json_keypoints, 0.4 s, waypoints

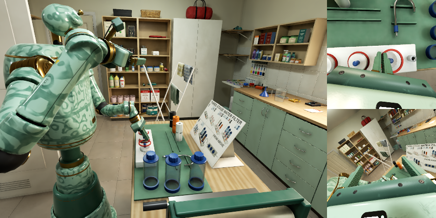R 358 -247 588, 45 89 -7, 82 -44 -36, 110. L 427 19 109, 47 -12 -87, -24 -97 0, 4. Base. Camera 397 -893 608, 13 94 -33, 99 -13 2
{"right": {"points": [303.6, -353.6, 596.7, 304.4, -217.9, 611.6, 410.9, -275.7, 564.5]}, "left": {"points": [370.1, 33.8, 213.7, 424.1, 7.7, 109.0, 430.0, 31.2, 109.0]}, "base": [0.0, 0.0, 0.000]}

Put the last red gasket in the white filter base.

{"right": {"points": [303.5, -353.6, 596.7, 304.4, -217.9, 611.6, 410.9, -275.7, 564.5]}, "left": {"points": [370.5, 34.1, 189.2, 423.9, 6.9, 84.4, 430.1, 31.8, 84.3]}}
